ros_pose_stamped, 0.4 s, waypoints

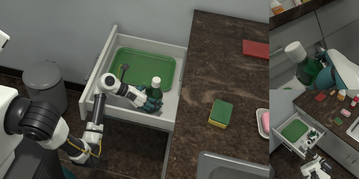R 484 -482 735, 63 -56 -54, -66 -75 0, 96, tips 15 -12 123, 21 106 124, 4 106 125, -13 107 122, -28 104 102. Camera -295 -517 1710, 63 10 -77, 23 -97 7
pose: {position: {x: 0.4837, y: -0.4818, z: 0.7350}, orientation: {x: 0.820, y: -0.310, z: 0.450, w: 0.170}}
gripper: {position: 0.0960}
thumb: {thumb_x: 0.0150, thumb_y: -0.0121, thumb_z: 0.1230}
index: {index_x: 0.0211, index_y: 0.1057, index_z: 0.1242}
middle: {middle_x: 0.0040, middle_y: 0.1064, middle_z: 0.1253}
ring: {ring_x: -0.0125, ring_y: 0.1067, ring_z: 0.1216}
little: {little_x: -0.0281, little_y: 0.1044, little_z: 0.1022}

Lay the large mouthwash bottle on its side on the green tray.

pose: {position: {x: 0.4870, y: -0.4848, z: 0.7311}, orientation: {x: 0.821, y: -0.309, z: 0.450, w: 0.169}}
thumb: {thumb_x: 0.0150, thumb_y: -0.0066, thumb_z: 0.1236}
index: {index_x: 0.0211, index_y: 0.1002, index_z: 0.1247}
middle: {middle_x: 0.0039, middle_y: 0.1003, middle_z: 0.1253}
ring: {ring_x: -0.0125, ring_y: 0.1007, ring_z: 0.1216}
little: {little_x: -0.0281, little_y: 0.0999, little_z: 0.1042}
